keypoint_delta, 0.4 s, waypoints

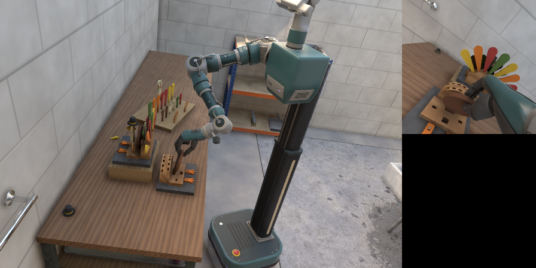R 21 818 1095, -29 96 -5, -96 -29 5, 6, tips 15 36 124, 23 57 126, 6 58 125, -10 43 56, -22 41 51. Base. Camera 960, 7 54 84, 99 -13 0

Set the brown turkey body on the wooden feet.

R485498488517503508527510507t505526489i498485494m499488494r500500500l501499501 B500500500
